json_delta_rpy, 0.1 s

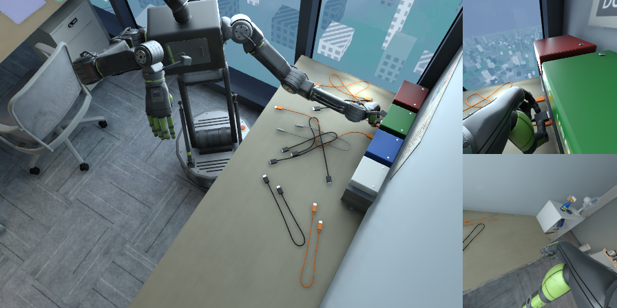R 500 -51 525, 0 0 -100, 100 0 0, 96, tips 15 -12 123, 21 106 124, 4 106 125, -13 107 122, -28 104 102. L 341 774 59, 22 41 -88, 87 -49 -1, 7, tips 17 -31 107, 18 -61 109, 6 -45 63, -11 -43 56, -22 -42 51. Base. Camera 1150 161 1526, -45 -3 -89, 10 99 -8

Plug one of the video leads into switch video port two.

{"left": {"position": {"x": 1.8, "y": 1.8, "z": -0.2}, "grip": 0.00}}
